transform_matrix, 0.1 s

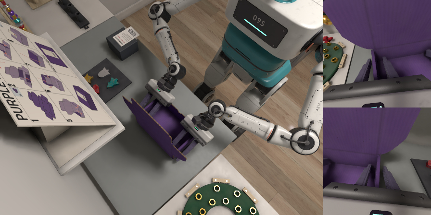R 614 -108 828, 83 5 -56, 5 -100 -2, 44. L 607 109 828, 79 1 -62, 1 -100 0, 44. Base. Camera 786 244 1767, -26 -32 -91, -76 64 0
right matrix: 0.558 0.048 0.828 0.614 0.012 -0.999 0.050 -0.108 0.830 -0.018 -0.558 0.828; gripper: 0.044
left matrix: 0.616 0.012 0.788 0.607 0.009 -1.000 0.009 0.109 0.788 0.002 -0.616 0.828; gripper: 0.044
base: 0.000 0.000 0.000

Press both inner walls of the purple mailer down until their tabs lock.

right matrix: 0.512 0.032 0.858 0.612 0.008 -0.999 0.033 -0.110 0.859 -0.010 -0.512 0.814
left matrix: 0.617 0.012 0.787 0.608 0.009 -1.000 0.009 0.109 0.787 0.001 -0.617 0.827
